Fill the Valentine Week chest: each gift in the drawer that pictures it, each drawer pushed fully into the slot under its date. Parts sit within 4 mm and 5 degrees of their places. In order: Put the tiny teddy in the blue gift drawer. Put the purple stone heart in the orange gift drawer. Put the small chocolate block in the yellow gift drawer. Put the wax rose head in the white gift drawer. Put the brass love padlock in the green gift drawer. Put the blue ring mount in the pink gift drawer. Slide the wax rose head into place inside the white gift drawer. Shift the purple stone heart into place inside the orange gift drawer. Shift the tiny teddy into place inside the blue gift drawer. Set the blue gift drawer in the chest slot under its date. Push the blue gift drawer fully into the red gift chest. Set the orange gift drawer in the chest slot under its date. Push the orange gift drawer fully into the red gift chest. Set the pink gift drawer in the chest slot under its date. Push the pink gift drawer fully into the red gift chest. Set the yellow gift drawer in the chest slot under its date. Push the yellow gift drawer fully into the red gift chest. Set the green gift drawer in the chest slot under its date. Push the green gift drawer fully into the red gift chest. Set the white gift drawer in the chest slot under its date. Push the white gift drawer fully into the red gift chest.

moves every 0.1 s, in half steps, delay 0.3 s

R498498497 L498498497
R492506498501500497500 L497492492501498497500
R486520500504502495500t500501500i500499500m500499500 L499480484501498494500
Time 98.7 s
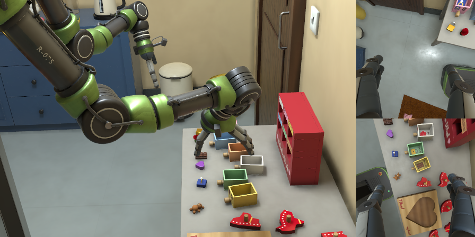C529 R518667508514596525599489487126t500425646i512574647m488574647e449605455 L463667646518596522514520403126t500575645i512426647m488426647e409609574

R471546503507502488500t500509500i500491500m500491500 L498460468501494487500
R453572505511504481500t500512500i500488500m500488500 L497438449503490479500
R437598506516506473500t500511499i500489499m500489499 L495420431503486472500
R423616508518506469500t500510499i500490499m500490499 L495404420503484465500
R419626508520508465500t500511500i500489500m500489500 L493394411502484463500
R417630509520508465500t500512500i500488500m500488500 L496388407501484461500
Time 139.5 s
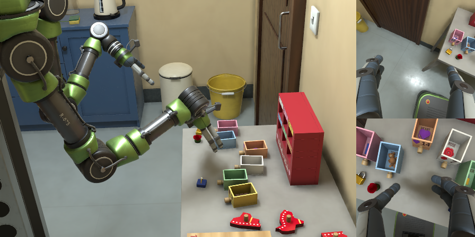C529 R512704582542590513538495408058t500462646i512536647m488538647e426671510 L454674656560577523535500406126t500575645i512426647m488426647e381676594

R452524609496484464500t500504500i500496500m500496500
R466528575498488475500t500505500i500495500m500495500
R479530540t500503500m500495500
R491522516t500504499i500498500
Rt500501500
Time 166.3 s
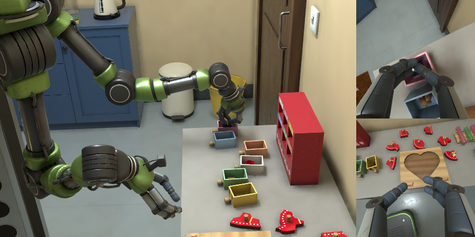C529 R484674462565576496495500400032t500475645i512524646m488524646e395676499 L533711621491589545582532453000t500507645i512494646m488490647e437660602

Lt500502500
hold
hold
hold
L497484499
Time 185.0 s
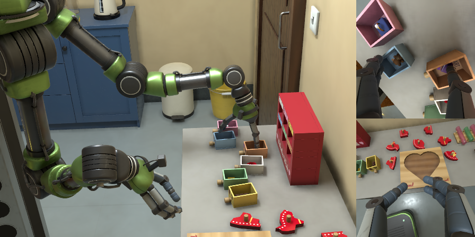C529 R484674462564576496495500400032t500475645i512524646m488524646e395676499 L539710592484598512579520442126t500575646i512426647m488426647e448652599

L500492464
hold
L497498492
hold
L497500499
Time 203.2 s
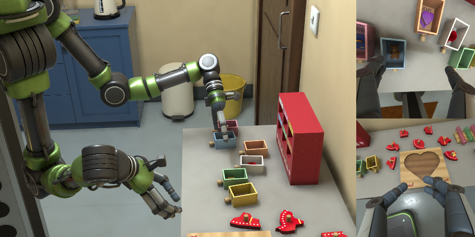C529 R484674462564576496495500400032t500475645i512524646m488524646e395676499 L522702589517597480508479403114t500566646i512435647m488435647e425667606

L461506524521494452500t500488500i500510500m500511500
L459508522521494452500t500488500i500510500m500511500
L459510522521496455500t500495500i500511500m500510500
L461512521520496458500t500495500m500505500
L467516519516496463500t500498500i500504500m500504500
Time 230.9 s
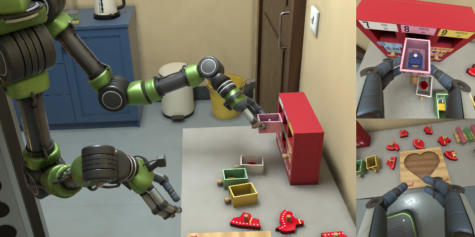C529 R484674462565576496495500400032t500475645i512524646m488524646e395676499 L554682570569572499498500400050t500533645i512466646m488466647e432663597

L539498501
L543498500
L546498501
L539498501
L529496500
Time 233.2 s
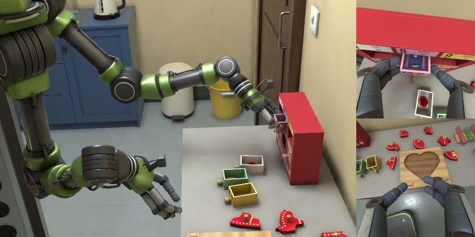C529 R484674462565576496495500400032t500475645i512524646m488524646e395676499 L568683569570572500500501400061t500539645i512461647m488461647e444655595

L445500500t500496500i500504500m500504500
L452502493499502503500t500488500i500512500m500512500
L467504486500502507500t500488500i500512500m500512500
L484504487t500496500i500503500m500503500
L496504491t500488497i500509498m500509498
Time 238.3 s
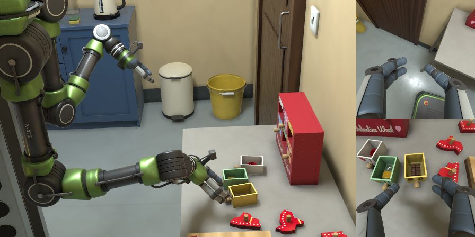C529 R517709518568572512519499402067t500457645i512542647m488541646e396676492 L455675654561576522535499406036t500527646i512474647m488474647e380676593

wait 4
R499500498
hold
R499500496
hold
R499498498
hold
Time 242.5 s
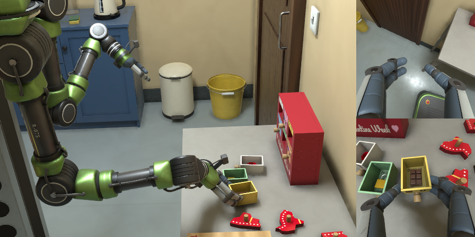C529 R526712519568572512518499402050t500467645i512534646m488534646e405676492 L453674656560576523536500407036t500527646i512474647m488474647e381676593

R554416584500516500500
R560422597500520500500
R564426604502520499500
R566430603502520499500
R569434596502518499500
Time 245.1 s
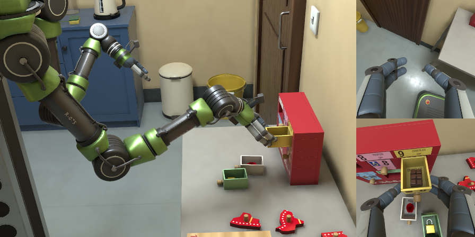C529 R558683550570571498497499400050t500467645i512534646m488534646e441667506 L453674656560576523536500407036t500527646i512474647m488474647e381676593

R529498497
R518498498
hold
hold
hold
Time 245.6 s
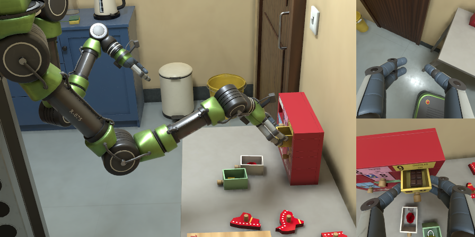C529 R566683549570571498498499400050t500467645i512534646m488534646e447664507 L453674656560576523536500407036t500527646i512474647m488474647e381676593

hold
Rt500512497i500489498m500489498
Rt500499500i500499500m500499500
Rt500499500i500502500m500502500
Rt500498500i500503500m500503500
Rt500498500i500504500m500504500
Rt500497500
Rt500497500
hold
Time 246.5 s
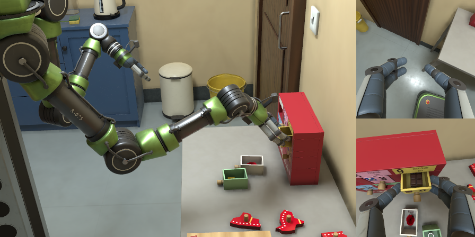C529 R567683549571571498498499400057t500464645i512538646m488538646e447663507 L453674656560576523536500407036t500527646i512474647m488474647e381676593

R490498499t500498501
R477498498
R461498499
R450498500
R450500504501500502500t500509500i500492500m500492500
R462504511502500506500t500512500i500488500m500488500
R477506513501500509500t500511500i500488500m500488500
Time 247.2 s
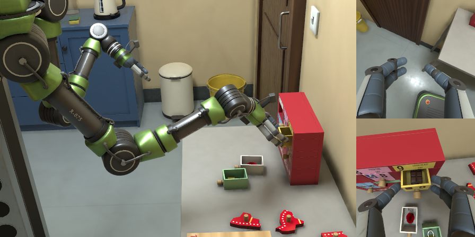C529 R564683549571571498498499400062t500460646i512539646m488539646e444665506 L453674656560576523536500407036t500527646i512474647m488474647e381676593

R492504510t500507498i500495499m500495499
R503502505t500503500i500498500m500498500
R513498501t500507498i500495499m500495499
R522498500t500515496i500488498m500488498
R528498498t500502500i500498500m500498500
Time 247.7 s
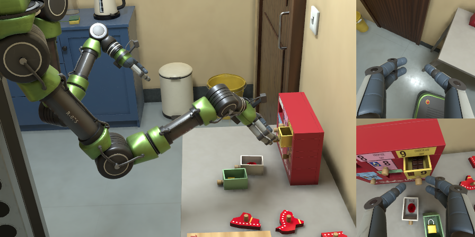C529 R558684551568573498498500400038t500472645i512528646m488527646e441666506 L453674656560576523536500407036t500527646i512474647m488474647e381676593

R532498498t500493502i500503501m500503501
R535498498
R532498498
R528498498
R521498498
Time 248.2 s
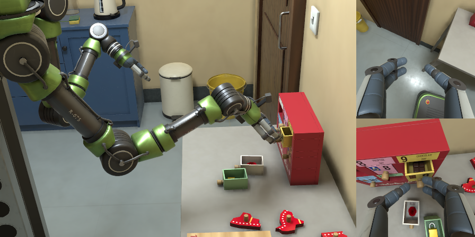C529 R563684551568574498498500400030t500476645i512524646m488524646e446664507 L453674656560576523536500407036t500527646i512474647m488474647e381676593

R513498498
R509498499
hold
hold
hold
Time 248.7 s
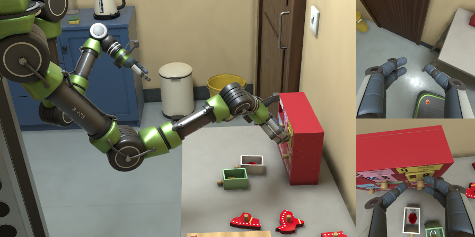C529 R568684551568574498498500400035t500473645i512525646m488525646e450662508 L453674656560576523536500407036t500527646i512474647m488474647e381676593

R487498499i500501500
R470500498t500496500i500506500m500505500
R443504497t500487500i500515500m500513500
R417508495t500485500i500516500m500516500
R396522488500498500500i500511500
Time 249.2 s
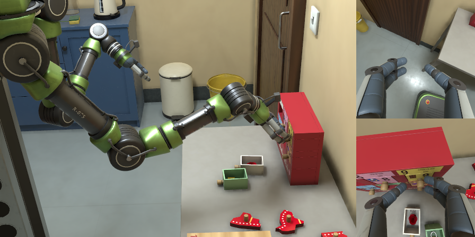C529 R567684551568574498498500400037t500472645i512527646m488526646e449662508 L453674656560576523536500407036t500527646i512474647m488474647e381676593

R383534479
R377546474500498500500
R375552470499498498500
R375556468501496497500
R375558468
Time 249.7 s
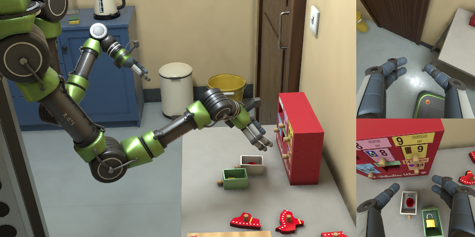C529 R549688549568574499499500400067t500457645i512542647m488542646e432670503 L453674656560576523536500407036t500527646i512474647m488474647e381676593

R375558468
R379558470499498498500
R390558472499498498500
R408556477499498498500
R440548485
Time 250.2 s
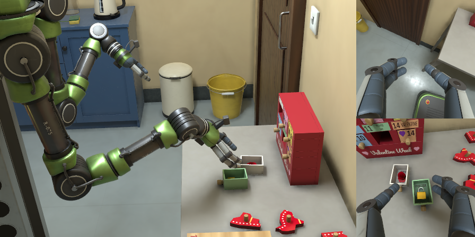C529 R525699544569573500500500400067t500457645i512542647m488542646e408676495 L453674656560576523536500407036t500527646i512474647m488474647e381676593

R467538491
hold
R493514497
R497504499
hold
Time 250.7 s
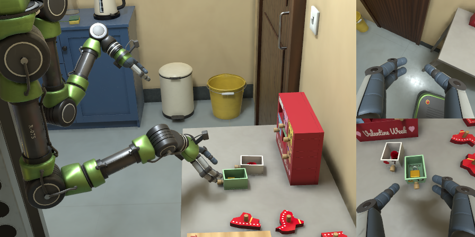C529 R513708541569572500501499400067t500457645i512542647m488542646e395676490 L453674656560576523536500407036t500527646i512474647m488474647e381676593

hold
R506512498
R514526500
R531536499
R543536500502498499500
R545526499
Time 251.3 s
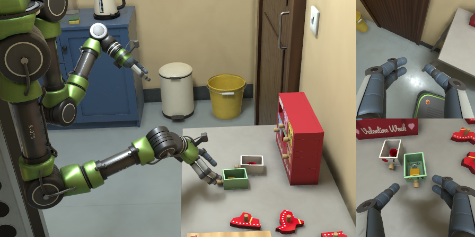C529 R513710541569572500501499400067t500457645i512542647m488542646e396676490 L453674656560576523536500407036t500527646i512474647m488474647e381676593

R538516499
R523506499500500500500
hold
hold
Rt500504500i500496500m500496500
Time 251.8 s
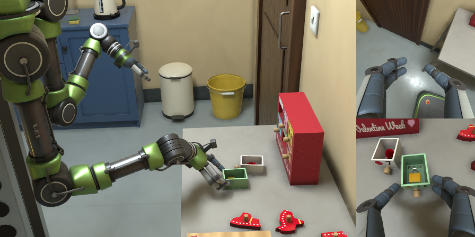C529 R521716541569572501502500400067t500457645i512542647m488542646e402676492 L453674656560576523536500407036t500527646i512474647m488474647e381676593

Rt500507500i500493500m500493500
Rt500507500i500494500m500494500
Rt500503500i500497500m500498500
Rt500505500i500495500m500495500
Ri500495500
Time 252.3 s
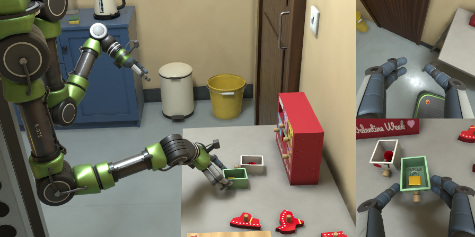C529 R522716541569572501502500400058t500462645i512537647m488538646e403676493 L453674656560576523536500407036t500527646i512474647m488474647e381676593

Rt500499500i500499500m500495500
Rt500510498i500492499m500493499
Rt500521494i500485497m500486497
Rt500529491i500479495m500480495
hold
Ri500478494m500478495
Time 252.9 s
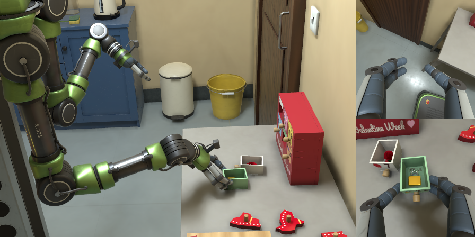C529 R522716541569572501502500400051t500466645i512534647m488534647e403676493 L453674656560576523536500407036t500527646i512474647m488474647e381676593

Rm500479495
Rt500525493i500479495
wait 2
R498488501
R498474501t500524493m500480495
R501450502
R507428507i500480495
R527422533
R549428563500502500500
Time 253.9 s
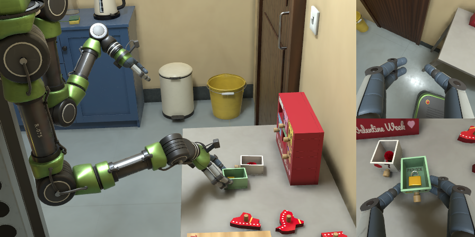C529 R522714541569572501502500400050t500467644i512534647m488534646e403676493 L453674656560576523536500407036t500527646i512474647m488474647e381676593

R573446591500504500500
R585464607
R592476614502504499500
R593482611502504499500
R593486592
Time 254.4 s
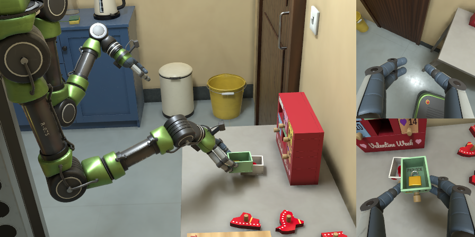C529 R530702550569572500501500400050t500467644i512534647m488534646e416675499 L453674656560576523536500407036t500527646i512474647m488474647e381676593

R588488567
R573492538
R554494517
R533496502
hold
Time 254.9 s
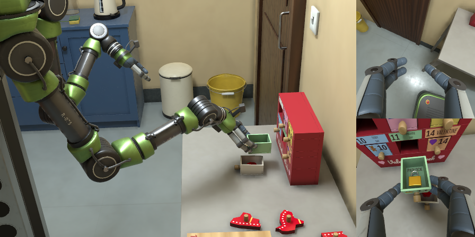C529 R548699569569572499498500400050t500467644i512534647m488534646e435668511 L453674656560576523536500407036t500527646i512474647m488474647e381676593

hold
hold
hold
R507498500501502497500
R517498501501504497500
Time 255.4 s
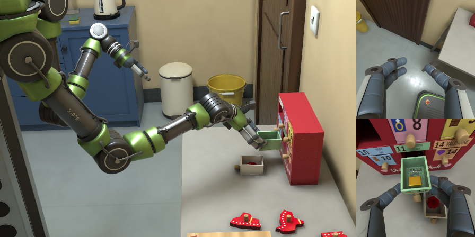C529 R554699570569572499499500400050t500467644i512534647m488534646e439666512 L453674656560576523536500407036t500527646i512474647m488474647e381676593

R524498501
R526498499
R531498499
R537498497
R544496497
R545498496
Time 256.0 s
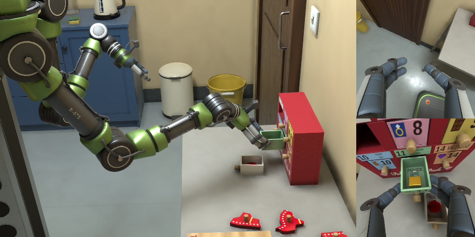C529 R557699570570571498497500400050t500467644i512534647m488534646e442665513 L453674656560576523536500407036t500527646i512474647m488474647e381676593

R539498498
R529498497
R518498498
hold
hold
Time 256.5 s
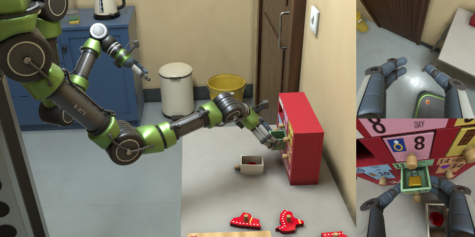C529 R566699570570571498497500400050t500467644i512534647m488534646e449660515 L453674656560576523536500407036t500527646i512474647m488474647e381676593

hold
hold
Rt500512498i500489498m500490498
Rt500499500i500499500m500499500
Rt500499500i500501500m500501500
Rt500498500i500503500m500503500
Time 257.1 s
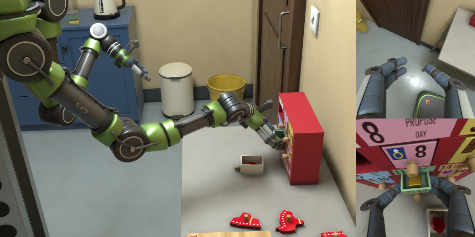C529 R568699570570571498497500400050t500467645i512534647m488534646e450660515 L453674656560576523536500407036t500527646i512474647m488474647e381676593

Rt500497500i500504500m500504500
hold
hold
Rt500498500
R492498498
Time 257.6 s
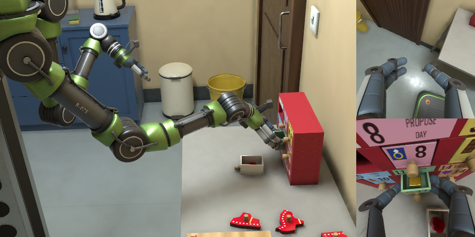C529 R567699570570571498497500400058t500462645i512538647m488538647e450660515 L453674656560576523536500407036t500527646i512474647m488474647e381676593

R477498498t500499501
R461498499
R447498499
R450500504499500503500t500509500i500492500m500492500
R462504511500498507500t500512500i500488500m500488500
R478506514500498507500t500501500i500499500m500499500
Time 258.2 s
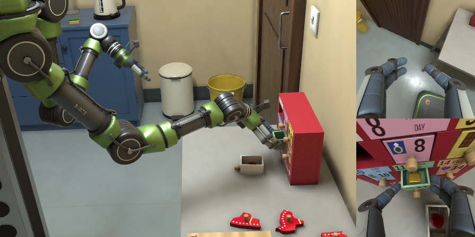C529 R564699570570571498497501400061t500460646i512538647m488538647e448661515 L453674656560576523536500407036t500527646i512474647m488474647e381676593

R493504512500498507500t500508498i500493499m500494499
R503502505t500504500i500496500m500496500
R513500501t500507499i500494499m500494499
R521498498t500516495i500487497m500487497
R528498498t500503500i500497500m500498500
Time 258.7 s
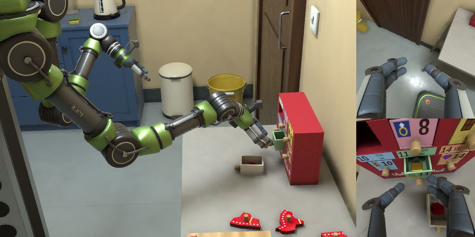C529 R559700572567574499498500400040t500472645i512529646m488529646e444663515 L453674656560576523536500407036t500527646i512474647m488474647e381676593

R532498498t500496502i500502501m500502501
R535498498i500506502
R532498498
R528498498t500498500
R521498498
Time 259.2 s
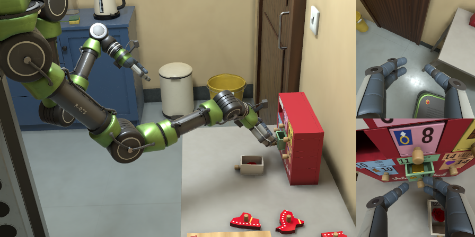C529 R563700572567574499498500400031t500476645i512524646m488525646e448661516 L453674656560576523536500407036t500527646i512474647m488474647e381676593

R515496497
R508498497
hold
Ri500500499
hold
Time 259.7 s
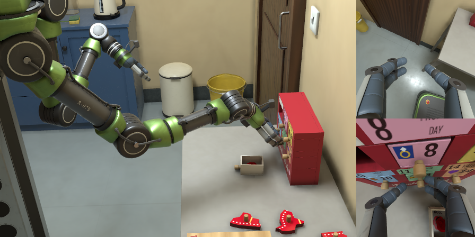C529 R568700572567574499498500400036t500473645i512526647m488526646e453657517 L453674656560576523536500407036t500527646i512474647m488474647e381676593

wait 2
R487498499i500500501
R470498498t500495500i500505501m500505500
R439500495500502500500t500487500i500514500m500513500
R411502489501504497500t500485500i500515500m500515500
R389508478499506496500
R376514465499508496500i500505500
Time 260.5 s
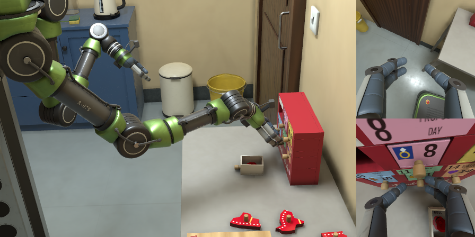C529 R567700572567574499498500400041t500470645i512529647m488528646e450659516 L453674656560576523536500407036t500527646i512474647m488474647e381676593

R369518455498510494500
R369520450498512494500
R381524452500512493500
R397528458499510496500
R430530470501508497500
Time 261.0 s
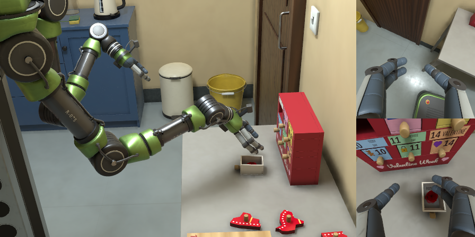C529 R545702567569573495493500400067t500457645i512542647m488541646e429671508 L453674656560576523536500407036t500527646i512474647m488474647e381676593

R460528483
R483520492
R495512496
hold
hold
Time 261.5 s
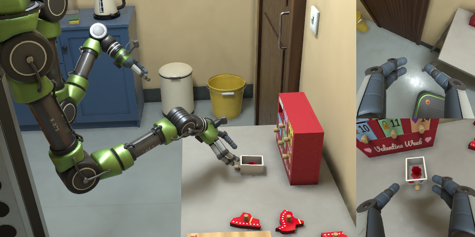C529 R530707561570571491488500401067t500457645i512542647m488542646e416675501 L453674656560576523536500407036t500527646i512474647m488474647e381676593

hold
R503514498
R512528497499500498500
R528538496
R543538496
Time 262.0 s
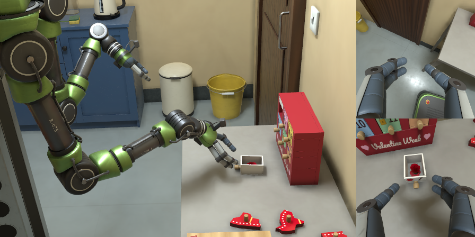C529 R529709560570571491487500401067t500457645i512542647m488542646e415675501 L453674656560576523536500407036t500527646i512474647m488474647e381676593

R544528495
R539518493500498500500
R526506495
hold
hold
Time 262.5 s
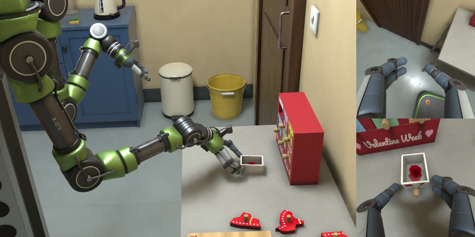C529 R536715560570570491487500401067t500457645i512542647m488542646e419674503 L453674656560576523536500407036t500527646i512474647m488474647e381676593

Rt500504500i500496500m500496500
Rt500507500i500494500m500494500
Rt500507500
Rt500503500i500497500m500497500
Rt500505500i500495500m500495500
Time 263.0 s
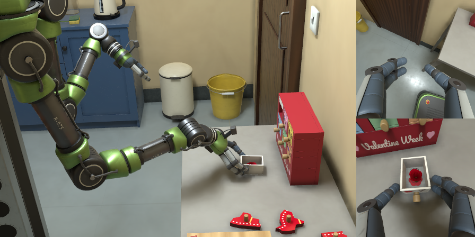C529 R538716559570570491488500401061t500460645i512539647m488539646e422673504 L453674656560576523536500407036t500527646i512474647m488474647e381676593

Ri500495500m500495500
Rt500502500i500498500m500499500
Rt500512497i500491498m500492498
Rt500523493i500483496m500484496
Rt500528491i500479495m500479495
Rt500526492
Rt500526492i500477495m500478495
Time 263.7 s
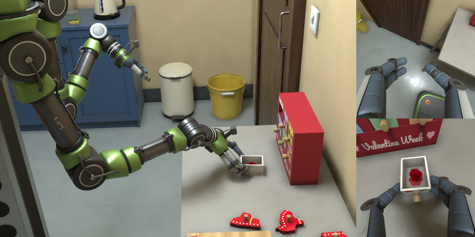C529 R538716559570570491488500401051t500466645i512534646m488534646e422673504 L453674656560576523536500407036t500527646i512474647m488474647e381676593

Ri500478495
Rt500525492
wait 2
R499488498
R497474499
R498448501
R500426507
R507406532500498500500
R514398560500494500500
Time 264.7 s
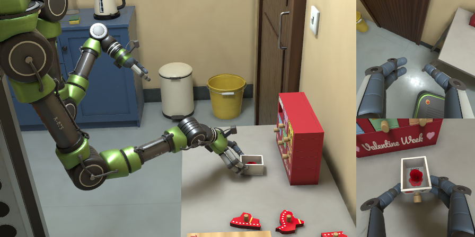C529 R538715559570570491488500401050t500467644i512534646m488534646e422673504 L453674656560576523536500407036t500527646i512474647m488474647e381676593

R521400589500492500500
R527406609500490500500
R529414620500488500500
R534418619500488500500
R545432600
